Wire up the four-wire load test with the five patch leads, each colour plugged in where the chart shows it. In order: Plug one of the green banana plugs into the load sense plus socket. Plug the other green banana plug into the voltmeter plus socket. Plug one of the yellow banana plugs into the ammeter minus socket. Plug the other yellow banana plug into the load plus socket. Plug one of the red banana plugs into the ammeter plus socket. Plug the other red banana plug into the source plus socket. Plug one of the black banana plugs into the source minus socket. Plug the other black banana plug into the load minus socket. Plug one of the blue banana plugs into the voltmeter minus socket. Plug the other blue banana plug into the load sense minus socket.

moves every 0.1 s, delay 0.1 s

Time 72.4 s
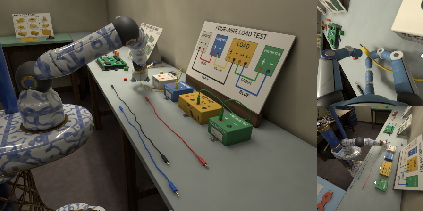C525 R474608575492560579506580440015t500472633i509502636m491502636e472527456

R502486495t500508497i480492483m520492483
R502487495t500513494i476490478m524490478
R502488495m523492479e499495492
R501489495t500509495i474492479m526492479
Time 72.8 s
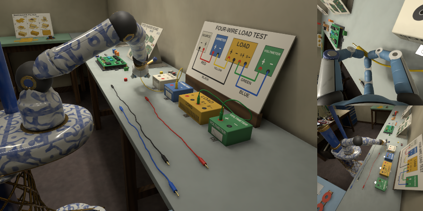C525 R474603573492560579506580440011t500476631i508498634m492498634e471523453

R501490496t500506498
R501492497
R501495498t500506498
Rt500507497i474495478
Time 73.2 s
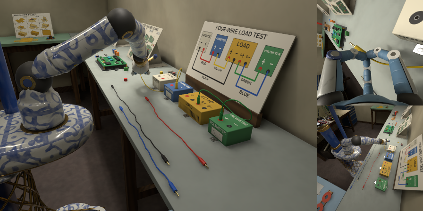C525 R475599571492560579506580440008t500483628i508494634m493494634e470521450

hold
hold
Rt500507496
hold
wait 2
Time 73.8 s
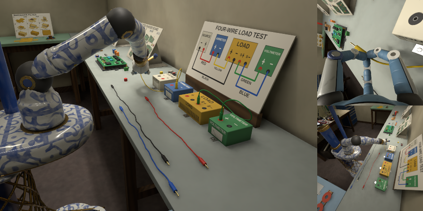C525 R475598571492560579506580440007t500484629i508495634m492495635e470521450

hold
hold
hold
hold
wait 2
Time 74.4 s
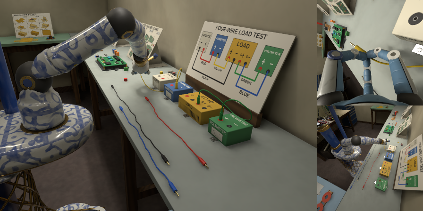C525 R475598571492560579506580440007t500484629i508495635m492495635e470521450

hold
hold
hold
hold
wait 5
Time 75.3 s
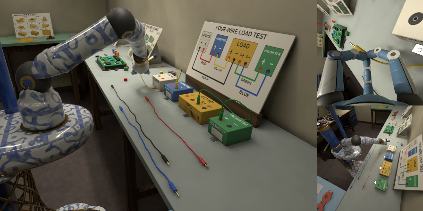C525 R475598571492560579506580440007t500484629i508495635m492495635e470521450

hold
hold
Rm526495477
hold
